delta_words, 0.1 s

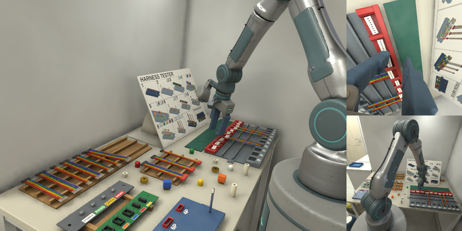R 206 401 1093, -9 98 19, -51 -21 84, 36. Base. Camera 466, 3 31 95, 100 -8 0

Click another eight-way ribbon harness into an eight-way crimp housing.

R left 54 up 1 near 36 tipnear 1 ccw 18 B500500500
